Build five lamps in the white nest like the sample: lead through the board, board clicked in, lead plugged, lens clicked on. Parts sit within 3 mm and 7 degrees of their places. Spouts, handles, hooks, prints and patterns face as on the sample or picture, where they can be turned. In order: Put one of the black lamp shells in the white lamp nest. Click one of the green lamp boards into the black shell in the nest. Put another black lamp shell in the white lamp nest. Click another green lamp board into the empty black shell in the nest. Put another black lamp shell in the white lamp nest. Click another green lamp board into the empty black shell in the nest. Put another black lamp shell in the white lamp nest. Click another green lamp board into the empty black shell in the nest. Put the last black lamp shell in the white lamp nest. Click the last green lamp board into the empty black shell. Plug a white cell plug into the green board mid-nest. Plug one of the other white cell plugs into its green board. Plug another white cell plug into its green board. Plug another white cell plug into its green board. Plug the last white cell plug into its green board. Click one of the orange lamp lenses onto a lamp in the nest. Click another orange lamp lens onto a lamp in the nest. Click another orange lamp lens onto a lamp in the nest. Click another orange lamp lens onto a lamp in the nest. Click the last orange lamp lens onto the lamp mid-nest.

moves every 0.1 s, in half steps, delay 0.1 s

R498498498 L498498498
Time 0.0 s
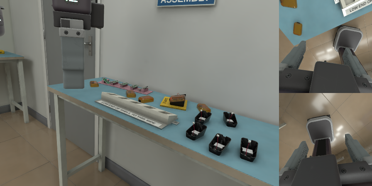C518 R477524331501600500529500404094e454402317 L435517464499600499529499404094e413404427

R498504498 L498504498
R498518498e502518500 L498518498e500518500
R498536498e500536500 L498534498e500536500
R498546498e500546500 L498544498e500546500
R500548498e504548502 L498548498e502546502
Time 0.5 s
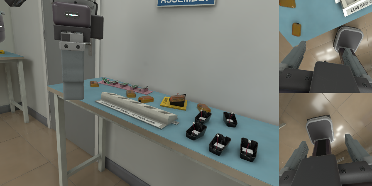C518 R477529331501600500529500404094e454406318 L435522464499600499529499404094e414408427

R498546498e504546500 L498546498e502546502
R498536498e496538498 L498534498e498540496
R498518498e490524495 L498516498e497524492
hold
L498498496
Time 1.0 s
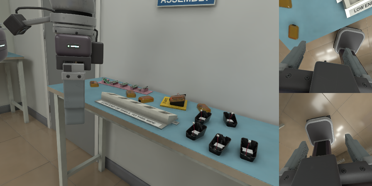C518 R477538331501600500529500404094e453417317 L435531464499600499529499404094e413419427

hold
hold
hold
B504500504
B512499515
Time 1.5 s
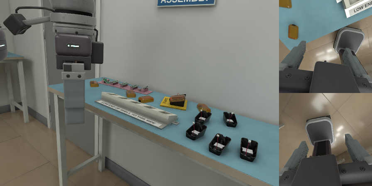C518 R477538331501600500529500404094e454417317 L435532464499600499529499404094e414419427

B522498529
B533497542
B542496553
B550496563
B555497569
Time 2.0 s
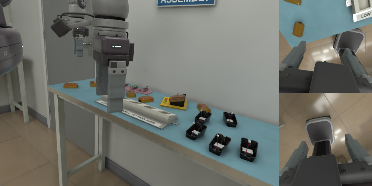C518 R492538347501600500542500409094e469417328 L432531472500600499542499409094e416419432

R500500500 B560497575
B561497577
B560497576
B558497572
B552497566
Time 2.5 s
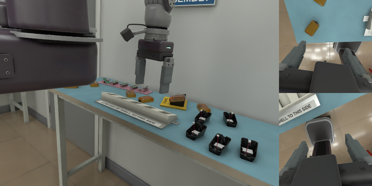C518 R517539385500600500565500424094e498417359 L424532489500600499565499424094e419419445

B546497559
B538497549
B529497537
B519498523
B508499510
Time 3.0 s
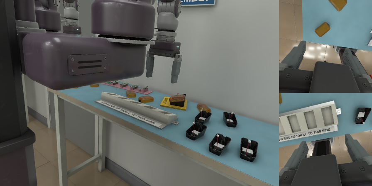C518 R526538413500600500578500437094e513417387 L416532498500600499578499437094e418419455

hold
hold
hold
hold
hold
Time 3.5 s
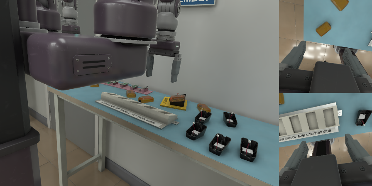C518 R526538413501600500579500438094e514417389 L415531498500600499578499438094e419419456

hold
hold
hold
hold
hold
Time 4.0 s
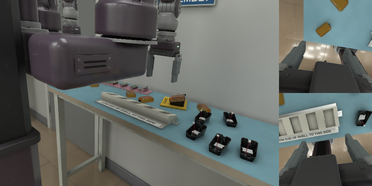C518 R526538414500600500579500438094e515417389 L415532498500600499578499438094e419419456

R516506500500500500470
R536514502500502500500
R564524505500504500500
R586534505500504500500
R600540506500504500500
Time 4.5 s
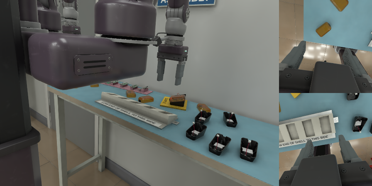C518 R538543415500600500577500436064e524422392 L415532498500600499578499438094e419419456

R606542507500504500500
R608540507502506498500
R604540507500506498500
R588534507500504498500
R572528506
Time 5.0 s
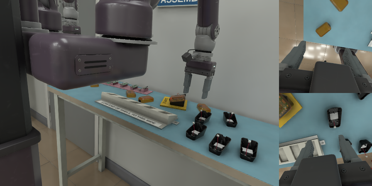C518 R565554418499600500574501433064e542436394 L415532498500600499578499438094e419419456

R550518503500502498500
R532510501
R516504500
hold
hold
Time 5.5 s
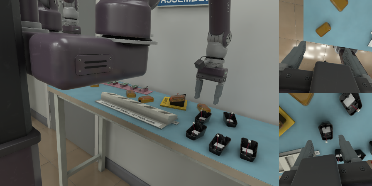C518 R573557418499600500574500432064e546440394 L415532498500600499578499438094e419419456

hold
hold
hold
R498498498
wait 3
R500510496500502500500
R500524496500504500500
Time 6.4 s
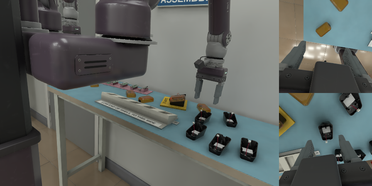C518 R573558418500600500573500432064e546441395 L415532498500600499578499438094e419419456

R500544496500506500500
R501560494
R500558496502502498500
R500548496
R498532498
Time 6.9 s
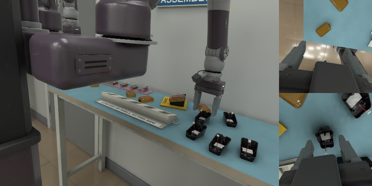C518 R573572418500600500571500430064e550452397 L415532498500600499578499438094e419419456

R498520498500500500500
R500508498
R500502498
hold
R498498498500500500473
hold
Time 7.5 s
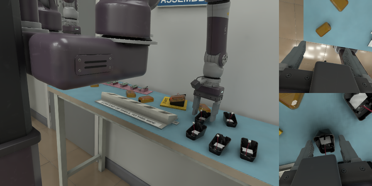C518 R573575418500600500571500430064e551454398 L415532498500600499578499438094e419419456

hold
hold
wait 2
R500482500500500500490
R500462500
R496436500
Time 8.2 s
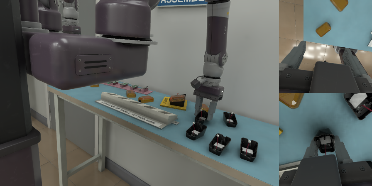C518 R573573418500600500571500430042e551453398 L415532498500600499578499438094e419419456

R489416505
R458426520
R426454534498498504500
R409480545496496504500
R402494550496496504500
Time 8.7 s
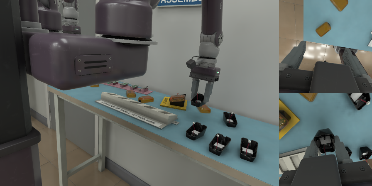C518 R565557422500600499572500430042e542439398 L415531498500600499578499438094e419419456

R400502548495496506500
R400502548497496506500
R400502548497496506500
R400504550497496506500
R402504550498496504500
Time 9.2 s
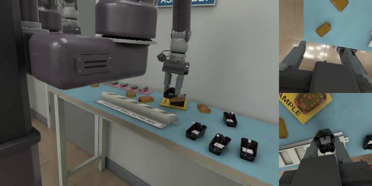C518 R539557435497600495574499433042e526438408 L415532498500600499578499438094e419419456

R402502548498498504500
R400502550497498506500
R400504550497496506500
R402502550497496506500
R400502548497496506500
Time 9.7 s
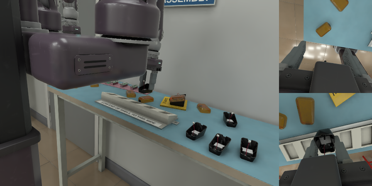C518 R513558449494599492576499436042e509442417 L415532498500600499578499438094e419419456

R402502548498496504500
R407504547498498504500
R419502540498498504500
R436502532500498504500
R454500521500498504500
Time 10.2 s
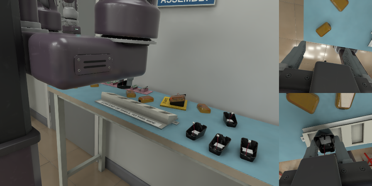C518 R488558461492599488578499438042e495449423 L415532498500600499578499438094e419419456

R470500513
R485500505
hold
hold
R500498498
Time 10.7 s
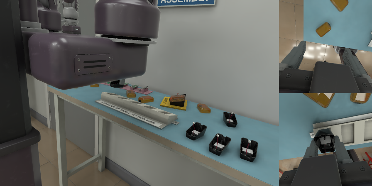C518 R481559465491599488579500439042e491452424 L415532498500600499578499438094e419419456

hold
hold
R495512491504502498500
R490526485509502495500
R490528483509502495500
